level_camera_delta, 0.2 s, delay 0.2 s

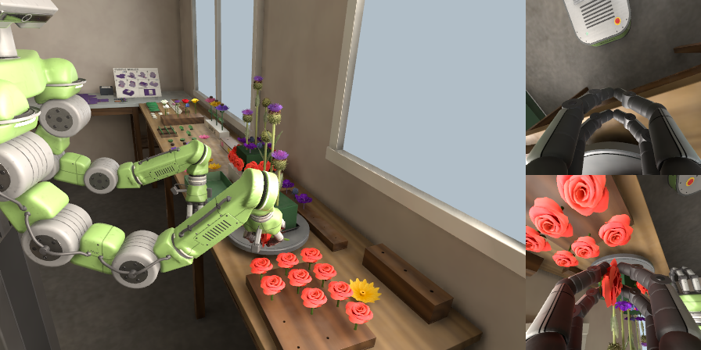R 29 505 760, 11 82 57, -99 1 17, 8, tips 20 -11 146, 18 13 146, -18 13 145, -18 -13 146. L -198 636 1006, 1 98 -18, 6 18 98, 0, tips 18 7 146, 18 -6 146, -18 -7 145, -18 6 146. Base. Camera 1530, 2 40 92, 100 -4 0

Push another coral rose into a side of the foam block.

R466534565467449469492t499507496i501489496m501491497r501510497 L572456592495541476500t500498499i500503499m500504499r500496498 B500500500
